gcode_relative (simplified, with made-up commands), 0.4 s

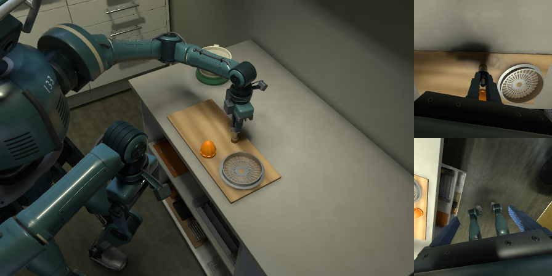R 414 -42 243, 0 0 -100, 0 -100 0, 110. L 455 429 80, 0 -1 -100, 72 -69 0, 13. Base. Camera 722 -364 933, -29 61 -74, 89 45 2

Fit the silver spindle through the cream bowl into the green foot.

T2 G91 G1 X-0.2 Y1.0 Z12.2 A0.0 B0.0 C0.2 S8.5
